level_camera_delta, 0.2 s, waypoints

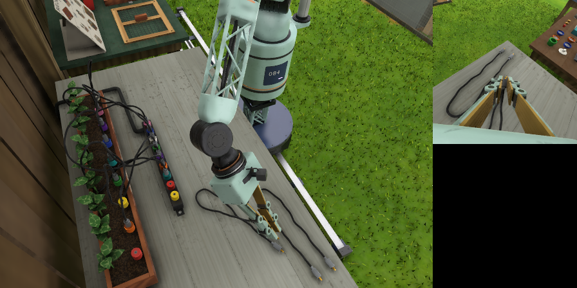R 154 847 359, 50 79 -35, -50 -7 -86, 13. Camera 930, 0 79 62, 100 0 0

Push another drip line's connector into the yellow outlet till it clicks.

R482480566514481541487
